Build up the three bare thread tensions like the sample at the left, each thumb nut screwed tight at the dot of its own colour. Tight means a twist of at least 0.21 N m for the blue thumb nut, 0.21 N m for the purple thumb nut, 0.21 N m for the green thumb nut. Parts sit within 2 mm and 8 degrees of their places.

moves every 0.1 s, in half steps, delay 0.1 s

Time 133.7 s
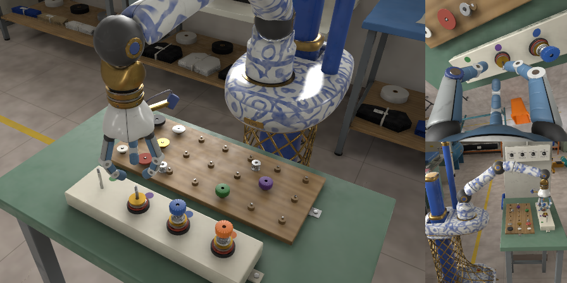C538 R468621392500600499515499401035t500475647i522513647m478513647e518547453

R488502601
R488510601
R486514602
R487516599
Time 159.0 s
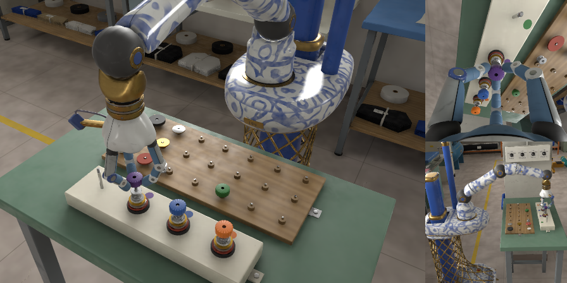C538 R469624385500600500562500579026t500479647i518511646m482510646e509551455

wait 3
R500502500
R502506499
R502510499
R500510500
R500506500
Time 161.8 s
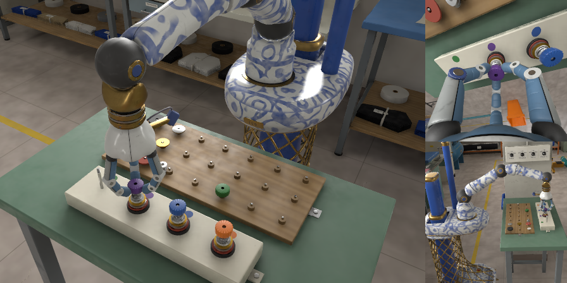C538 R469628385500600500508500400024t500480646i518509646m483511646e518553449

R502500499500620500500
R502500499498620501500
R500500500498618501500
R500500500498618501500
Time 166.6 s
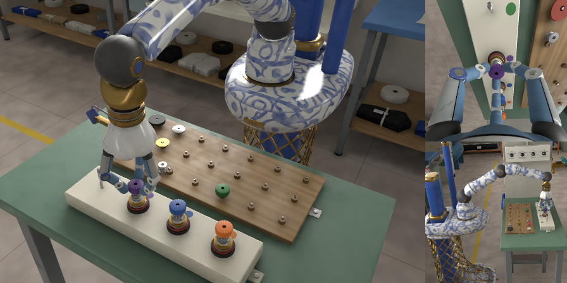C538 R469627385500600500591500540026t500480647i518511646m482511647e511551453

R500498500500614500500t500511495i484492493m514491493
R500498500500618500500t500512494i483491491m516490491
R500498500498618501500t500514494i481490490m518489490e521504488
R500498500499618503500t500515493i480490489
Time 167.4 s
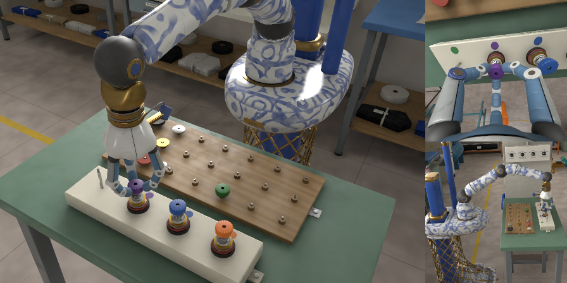C538 R469627385500600500529500404024t500480646i517510646m483510646e517553449

R500498500500620500500
R502498499500620500500e518512487
R502498499499618503500
R502498499499618503500i481490490m518488489
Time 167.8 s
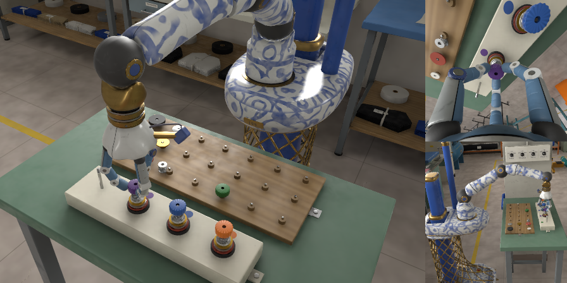C538 R469627385500600500443500418024t500480646i517510646m483510646e520555447

R500498500498618501500
R500498500498618501500
R501498502498618501500
R503496501498618501500
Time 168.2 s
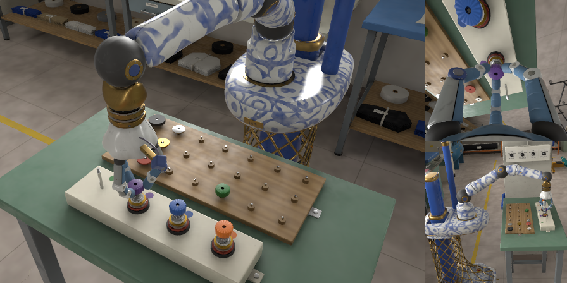C538 R469627385500600500400500493024t500480646i517510646m482510646e523557445

R502496499500618500500e515516490
R502498499500618500500
R503498501499618503500
R501496502499618503500
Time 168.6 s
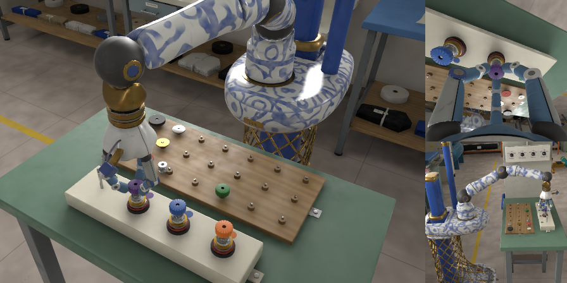C538 R469627385500600500432500574024t500481646i517510646m483511646e525560443

R502496499498620501500
R502496499498614501500t500511495i485492492m514491492
R503496501500588500500t500504499i495497498m505497498
R503498501500550500500t500499500i501500500m499500500
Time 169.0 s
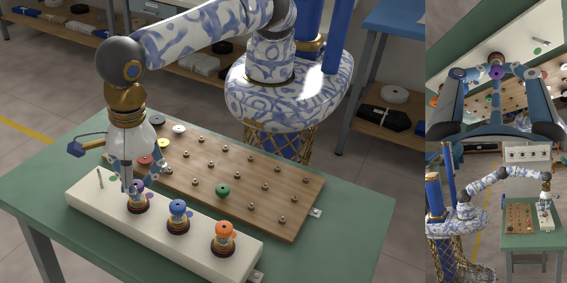C538 R469627385500600500514500599024t500480646i518510647m483511646e527561441

R501498502500480500500t500499500i500501500m498500500e502502499
R500498500500416500500t500499500i500502500m498500500
R500500500502386499500t500498499i501501499m498501499
R498500501502382499500t500497499i503500499m496502500
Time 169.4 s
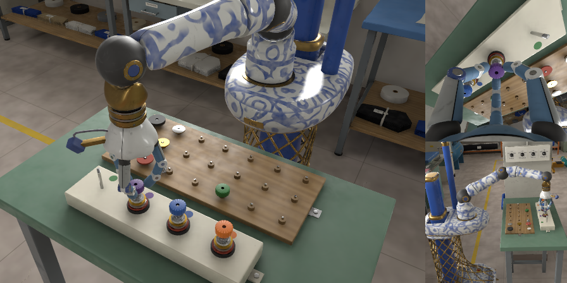C538 R469627385500600500505500600029t500478647i520513647m481511647e527561441

R500498500502382499500m497502500
R500498500502382499500i502501500e494490505
R498500501502382499500t500499500m499501500
R500500500501382497500t500499501m499500500
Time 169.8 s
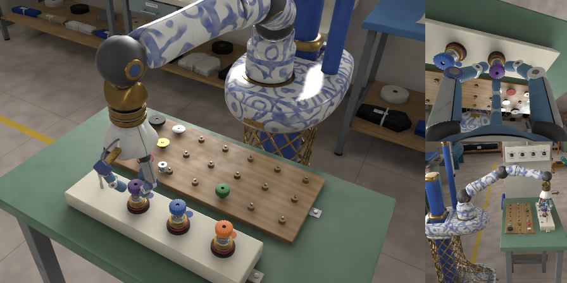C538 R469627385500600500425499566035t500475646i522513646m478513646e525559443

R501500502501382497500t500499501
R498500501500382500500
R500500500500380500500e491490509
R500500500502382499500
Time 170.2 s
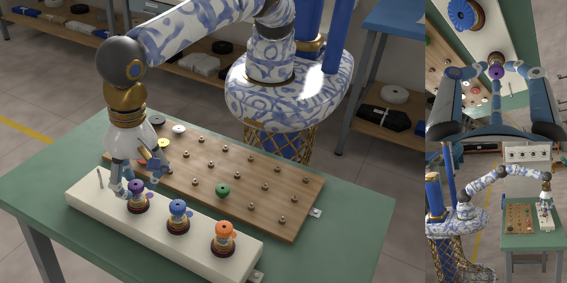C538 R469627385500600500401500483036t500474647i523513646m477513646e523556445

R500500500502382499500
R500500500502382499500
R499500503502382499500
R500500500502382499500e489496505
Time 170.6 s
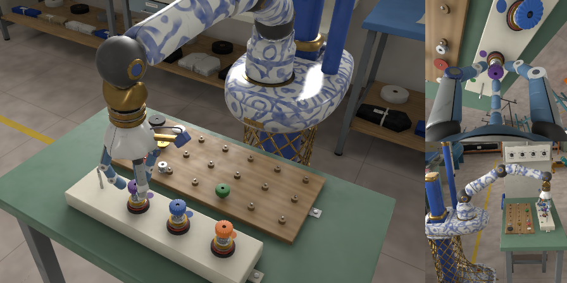C538 R469627385500600500452500412036t500474647i523513646m477513646e520554447

R500500500502382499500
R500502500502382499500
R498500501502382499500
R500498500502382499500
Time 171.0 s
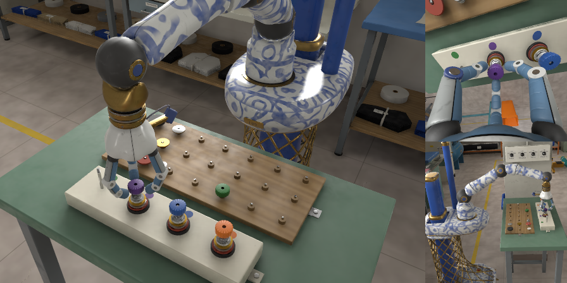C538 R469628385500600500539500408036t500474647i523513646m477513646e517553449

R500500500502382499500
R500500500502382499500
R500500500501382497500e491498509
R501498502499386498500t500503500i498499500m502499500
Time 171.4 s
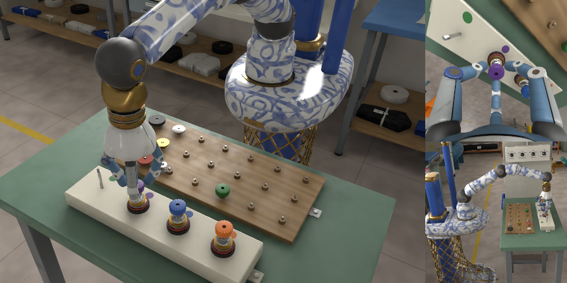C538 R469628385500600501596500473036t500474647i523513647m477513646e513552451

R500500500500412500500t500505500i496498500m504498500
R498500501500442500500t500505500
R500500500500470500500t500505500i496498500m504498500
Rt500503500i496498500m504498500
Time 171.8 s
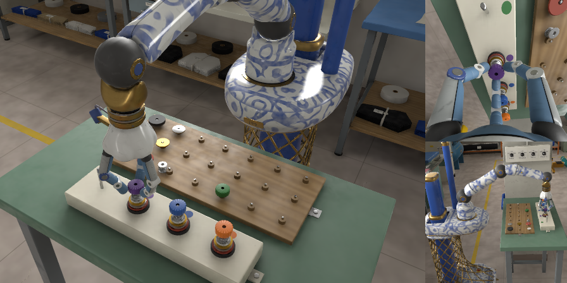C538 R469628385500600500592500539029t500478647i520511647m480511646e511552453

Rt500502499i499499499m501499499
Rt500507497i492495496m508495496
R500500500500508500500t500513494i485491492m515492492
R500498500500550500500t500516492i481489489m519490489
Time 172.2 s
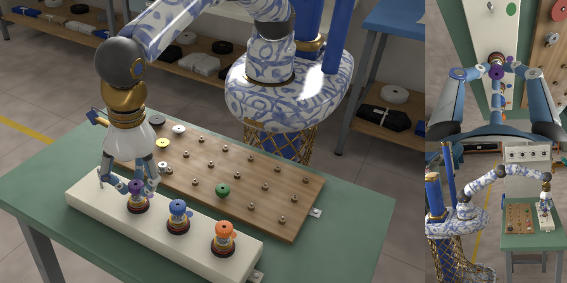C538 R469628385500600500591500542026t500480647i518511646m481511646e511552453

R501498502500594500500m518490490
R501498502498614501500i482490490
R503496501498618501500
R502496499500620500500t500514493
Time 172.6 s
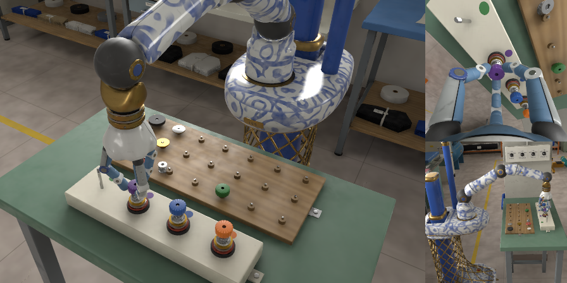C538 R469628385500600500599500485024t500481646i518510646m483511646e513552452

R502498499500618500500e520508486
R502496499498618501500
R502496499498618501500
R502496499498618501500t500515493i481492490m516489491
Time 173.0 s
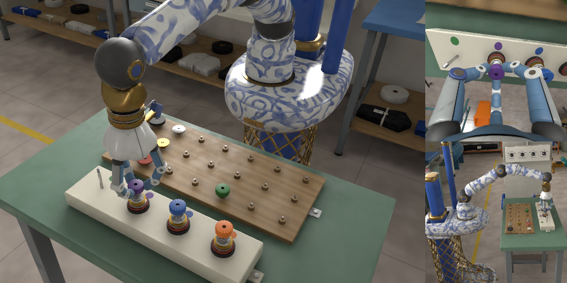C538 R469628385500600500550500413024t500480646i518509646m483510646e517553449

R502496499498618501500
R502496499498618501500
R502496499500618500500
R500496500500620500500e516514488
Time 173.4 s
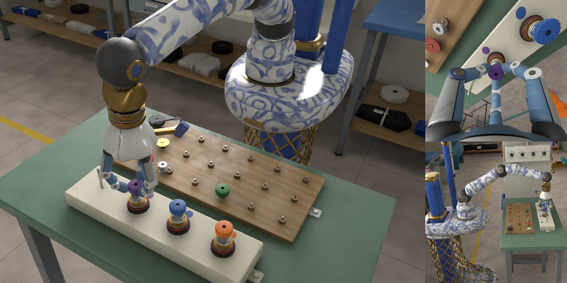C538 R469628385500600500463500407024t500480646i517510646m482510646e519554447

R500496500498620501500
R500496500499618503500
R500496500499618503500
R500496500498618501500
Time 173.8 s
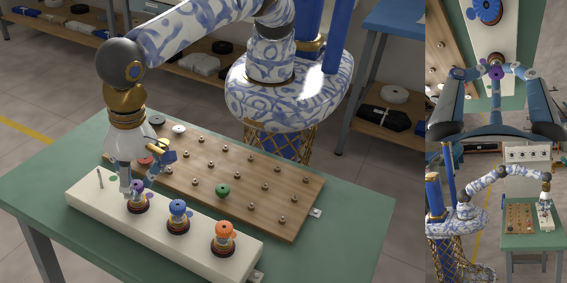C538 R469628385500600500404500471024t500481646i517510646m482510646e522557445

R500496500498618501500i483491491m518490490
R500496500498618501500
R501496502499618503500e515514489
R501496502499618503500
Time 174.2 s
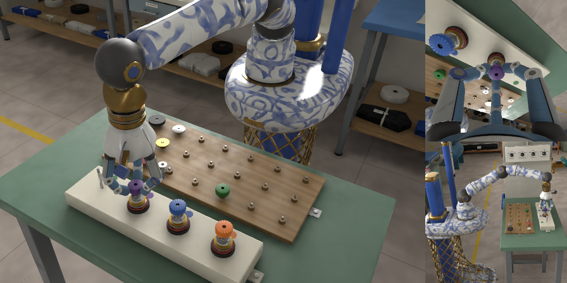C538 R469628385500600500418500557024t500481646i517510646m482510646e524558443

R501496502498618501500
R501496502498620501500
R503496501500614500500t500511495i486493493m513492493
R503496501500588500500t500504499i495498498m505497498
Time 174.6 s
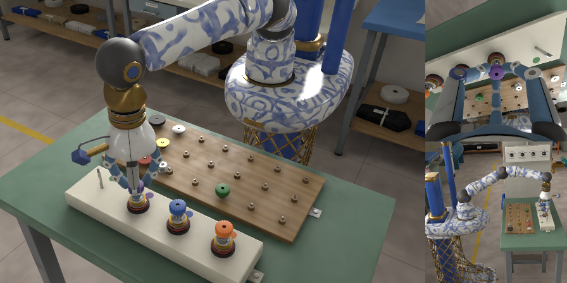C538 R469628385500600500493500600024t500481646i518510646m483510646e527561442

R501496502500550500500t500499500i500501500m499500500
R501496502500480500500t500499500i500501500m498500500
R501498502500416500500t500499500i500501500m498501500e499492503
R500498500502388499500t500499499i501501499m498502499
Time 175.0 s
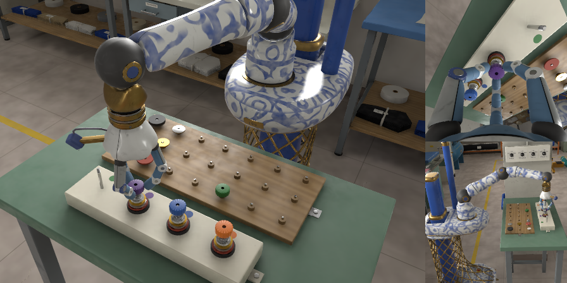C538 R469628385500600500525500597028t500479647i520511647m481511646e527562441

R500500500502382499500t500497499i503501499m497502500
R500500500502380499500i503501499m498501500
R501498502500380500500t500497500i502501500e494488505
R498500501500382500500m499500500
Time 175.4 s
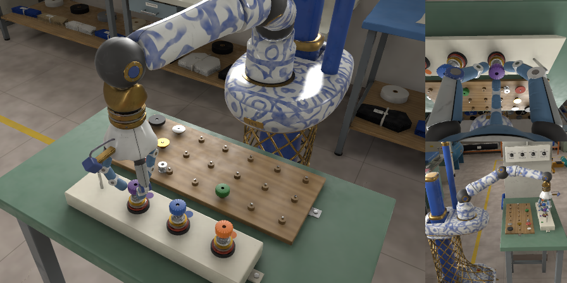C538 R469628385500600500442500581033t500476646i522512646m479513646e525559443

R500500500502382499500
R500498500502382499500m499501501
R500500500501382497500
R500500500501382497500t500499500e490494507
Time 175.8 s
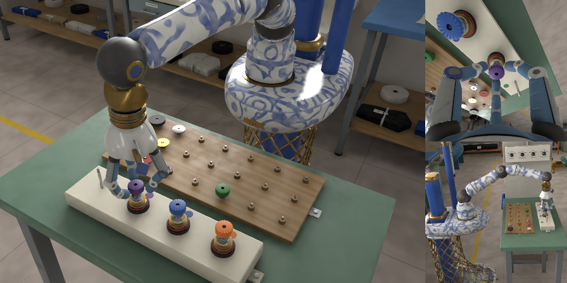C538 R469628385499600500400499505036t500474646i523513646m478513646e523557445

R498498501502382499500
R500500500502382499500
R500500500502382499500
R498498501500382500500
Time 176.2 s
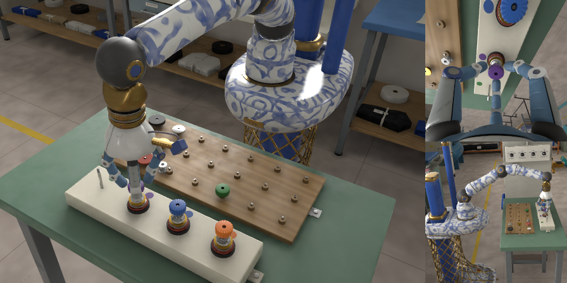C538 R469628385500600500434500425037t500473646i523513646m477514647e521555446

R500498500500382500500
R501500502502382499500
R500500500502382499500
R500498500502382499500e490498507
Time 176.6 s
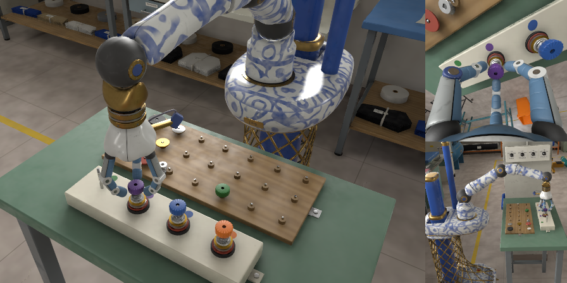C538 R469628385500600500517500402037t500473646i523513646m477514647e517553449

R501500502502382499500
R500500500502382499500
R498500501502382499500
R500500500502382499500
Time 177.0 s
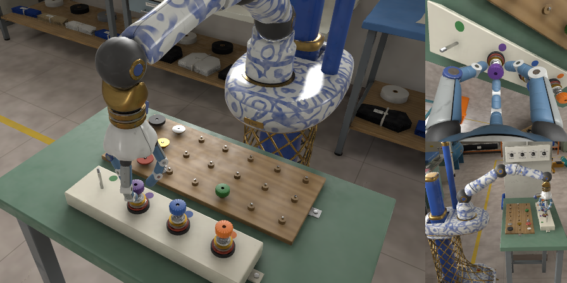C538 R469628385500600500588500452037t500473646i523513646m477514647e514552451

R500500500500386500500t500502501i499500501m503498500
R500498500500412500500t500504501i497498501m505497500
R500498500500442500500t500505500i496498500
R500500500500470500500t500506500i495497500m505497500
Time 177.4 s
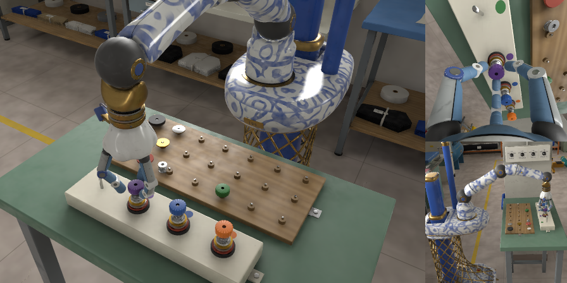C538 R469627385500600500595500530033t500475647i522513647m480512647e511552453

Rt500506500i495497500m505497500
Rt500501499i499499499m502499499
Rt500506497i492495496m509495495
R500500500500508500500t500512494i485491492m516491491
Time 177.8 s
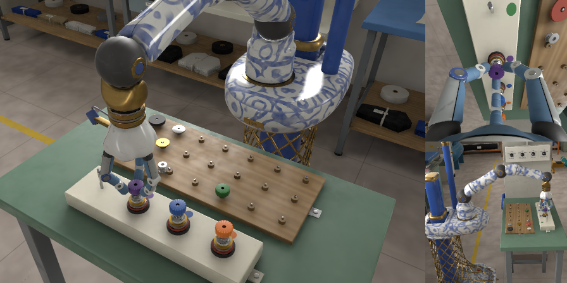C538 R469627385500600500590500543027t500479647i519511647m482511648e510552453

R500500500500550500500t500516492i481489489m520488488e512502492
R501498502500596500500t500515493
R501498502498614501500t500513494i483491491m517490490
R501498502498618501500t500514493i481491490m519489489
